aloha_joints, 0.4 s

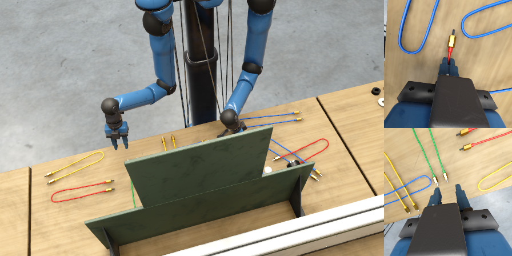R joints 59 -4 122 12 -107 -45, 295 -491 133, 26 -5 -96, -18 -98 0, 37. L joints -38 -2 98 -16 -110 131, 340 81 19, -4 35 -94, 99 10 0, 5. Torso joints 833. Base. Camera 1215 -311 1473, -56 10 -82, 24 97 -6
[-0.671, -0.041, 1.710, -0.273, -1.915, 2.284, 0.05, 1.037, -0.074, 2.131, 0.211, -1.874, -0.777, 0.40, 0.833, 0.000, 0.000, 0.000]

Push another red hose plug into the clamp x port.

[-0.671, -0.041, 1.710, -0.272, -1.912, 2.285, 0.18, 1.037, -0.074, 2.131, 0.211, -1.874, -0.777, 0.40, 0.833, 0.000, 0.000, 0.000]
